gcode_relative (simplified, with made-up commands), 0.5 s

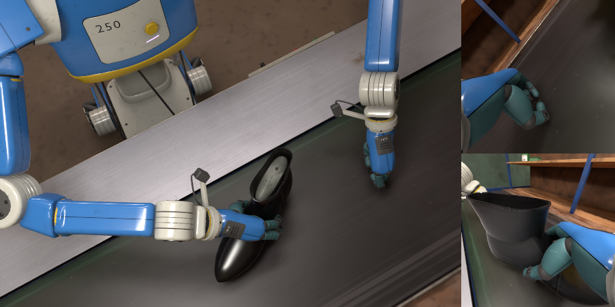R 535 100 74, -35 49 -80, 82 58 0, 59, tips 14 11 124, 21 85 125, 4 85 126. L 536 381 -2, 0 0 -100, -98 19 0, 7, tips 18 -31 106, 18 -62 108, 6 -43 75. Camera 831 -36 1150, -38 12 -92, 41 91 -6

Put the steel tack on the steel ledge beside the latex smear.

T1 G91 G1 X0.0 Y0.0 Z0.0 A0.0 B0.0 C0.0 S44.5
T2 G91 G1 X0.5 Y0.2 Z-1.2 A0.0 B0.0 C0.0 S0.0
T2 M100 (thumb) 0.0 -5.4 0.0
T2 M100 (index) 1.0 6.8 1.0
